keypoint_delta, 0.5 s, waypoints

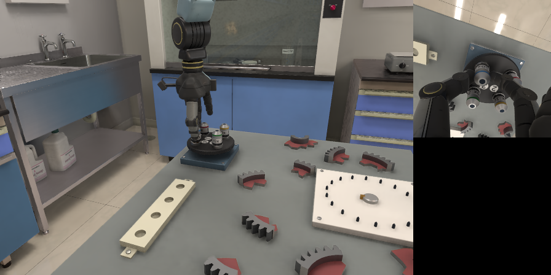R -43 323 826, 0 100 1, 12 -1 99, 21, tips 0 -23 175, 30 126 156, 0 21 177, -30 126 155. Camera 428, -1 39 92, 100 3 0

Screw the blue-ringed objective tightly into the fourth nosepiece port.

R499500500482500532522500471t500529487i500500500m500457476r500500501
